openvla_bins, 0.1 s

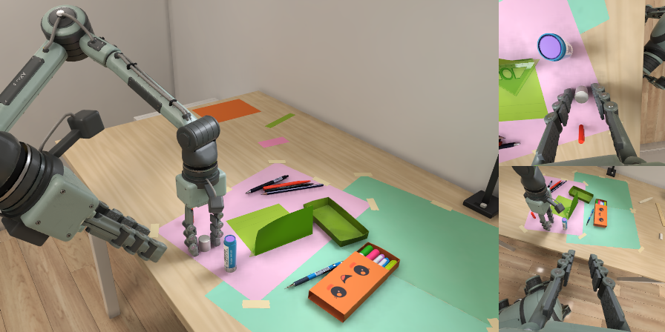R -132 90 518, 47 46 75, 66 39 -65, 30. L -92 153 863, -1 86 51, -80 29 -52, 40. Camera 589, 1 -86 -51

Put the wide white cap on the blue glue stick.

128 128 128 128 128 128 66 128 129 129 128 128 128 87
